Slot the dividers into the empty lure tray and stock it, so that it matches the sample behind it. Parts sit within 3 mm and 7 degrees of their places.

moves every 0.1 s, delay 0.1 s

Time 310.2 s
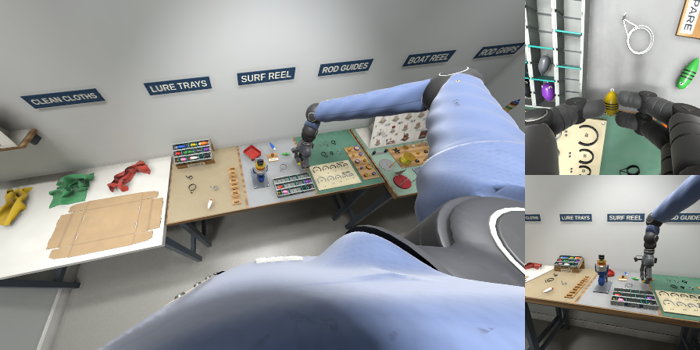C556 R561716420500600500459500591013t500479659i515515661m485515661e632566369 E485556

R495495489500461500500e497492503
R495496489500462500500e497492503
R495497488500462500500e494492505
R494497489500462500500
R493497489500462500500e501504499
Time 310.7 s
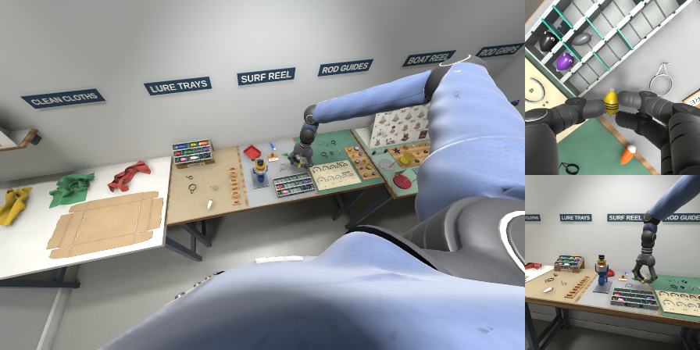C556 R558715415500600500408500539013t500479659i515515661m485515661e631561371 E485556

R493498489500461501500
R494498488499461501500
R494498489500462500500e499504500
R494499489500462500500e502506498
R494500488500461500500
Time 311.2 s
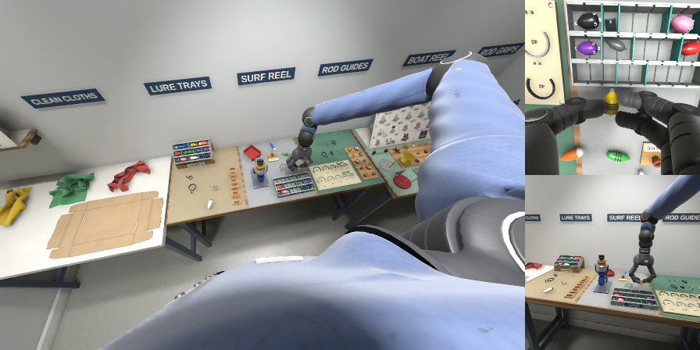C556 R555714409500600500405500468013t500479659i515515661m485515661e632562371 E485556

R494499488500461500500
R494499489500461500500e502506498
R494500489500462501500
R495502488500461501500
R494501490500462500500
